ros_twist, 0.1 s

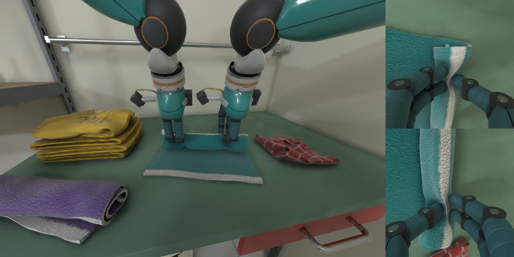R 526 -93 912, 41 -1 -91, 91 1 41, 4, tips 0 -15 145, 12 6 147, -12 6 149. L 522 41 912, 40 -2 -91, 91 -2 40, 3, tips 0 11 145, 12 -9 146, -12 -9 146. Base. Head 0 24. Camera 200 0 1071, 91 0 -41, 0 -100 0

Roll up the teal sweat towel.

right_twist: {linear: {x: -0.045, y: 0.006, z: 0.002}, angular: {x: 0.01, y: -0.51, z: 0.00}}
right_gripper: {position: 0.000}
right_thumb: {thumb_x: 0.000, thumb_y: 0.000, thumb_z: 0.000}
right_index: {index_x: 0.000, index_y: 0.000, index_z: 0.000}
right_middle: {middle_x: 0.000, middle_y: 0.000, middle_z: 0.000}
left_twist: {linear: {x: -0.039, y: 0.003, z: 0.001}, angular: {x: 0.00, y: -0.50, z: -0.01}}
left_gripper: {position: 0.000}
left_thumb: {thumb_x: 0.000, thumb_y: 0.000, thumb_z: 0.000}
left_index: {index_x: 0.000, index_y: 0.000, index_z: 0.000}
left_middle: {middle_x: 0.000, middle_y: 0.000, middle_z: 0.000}
cmd_vel: {linear: {x: 0.000, y: 0.000}, angular: {z: 0.00}}
head: {pan: 0.00, tilt: 0.00}
